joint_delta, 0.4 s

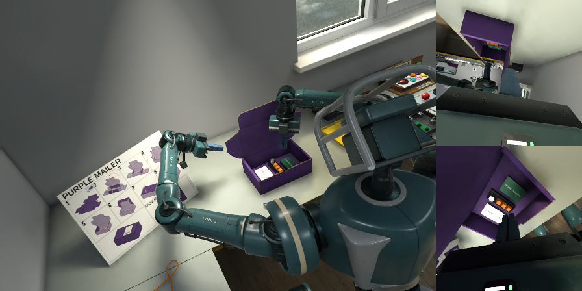R joints 97 5 -84 65 -78 94 -89, 502 43 929, -9 14 -99, -50 -86 -8, 2. L joints 86 59 -76 70 -44 80 -71, 550 284 973, 14 -81 -57, 99 17 0, 0. Torso joints 273. Base. Camera -367 358 1698, 79 -6 -61, -22 -96 -19

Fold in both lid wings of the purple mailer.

R486674526614543463798498 B500500500
